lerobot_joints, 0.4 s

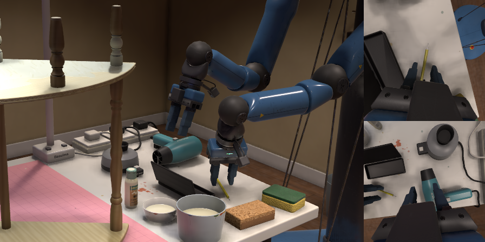R joints -10 23 95 -3 -98 8, 621 -136 111, 34 1 -94, 1 -100 0, 44. L joints -9 42 47 17 -96 -109, 624 61 27, -16 -27 -95, -87 49 0, 36. Torso joints 601. Camera 1687 1116 663, -62 -72 -30, -76 65 3
{"right_j1.pos": -9.6, "right_j2.pos": 22.7, "right_j3.pos": 95.3, "right_j4.pos": -3.0, "right_j5.pos": -98.3, "right_j6.pos": 8.3, "right_grip.pos": 47, "left_j1.pos": -9.2, "left_j2.pos": 41.9, "left_j3.pos": 47.4, "left_j4.pos": 17.2, "left_j5.pos": -95.7, "left_j6.pos": -109.3, "left_grip.pos": 38, "t1.pos": 601.5}

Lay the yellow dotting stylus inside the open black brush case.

{"right_j1.pos": -9.6, "right_j2.pos": 22.8, "right_j3.pos": 95.1, "right_j4.pos": -3.0, "right_j5.pos": -98.2, "right_j6.pos": 8.3, "right_grip.pos": 47, "left_j1.pos": -9.2, "left_j2.pos": 42.5, "left_j3.pos": 44.0, "left_j4.pos": 17.0, "left_j5.pos": -93.0, "left_j6.pos": -110.2, "left_grip.pos": 38, "t1.pos": 601.5}
